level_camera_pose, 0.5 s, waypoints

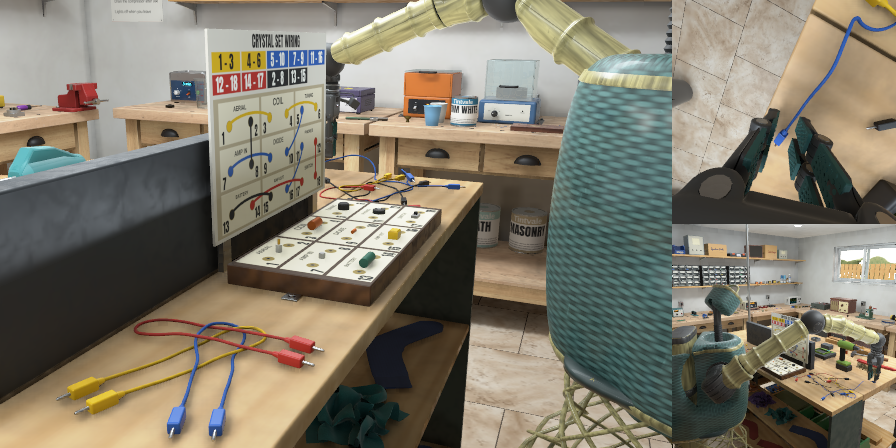R -25 282 1706, -3 100 1, -22 0 -98, 24. Base. Camera 1219, 0 27 96, 100 -2 0
R494570676497600501478500402024 B500500500

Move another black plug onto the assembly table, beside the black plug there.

R503560671494600500487500401024
